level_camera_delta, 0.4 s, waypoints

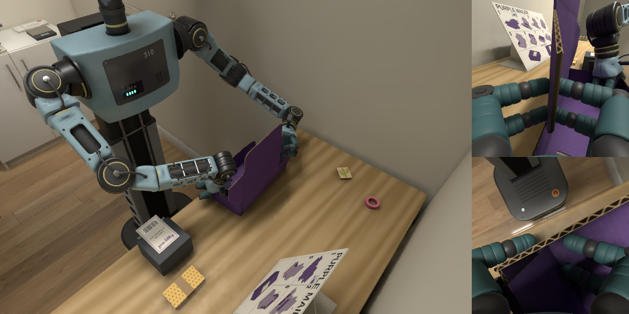R -83 860 682, -21 94 27, 92 10 38, 26, tips 19 -21 110, 19 20 109, -19 20 108, -19 -22 110. L 152 736 758, -34 2 -94, -94 -4 34, 0, tips 19 7 108, 19 -6 107, -19 -7 108, -19 5 107. Base. Camera 865, 0 70 71, 100 0 0

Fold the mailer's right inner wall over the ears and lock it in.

R496501500507498508498t499502499i500500500m500503503r500503499 L503503497506499509500t500491492i500512492m500513491r500487486 B500500500
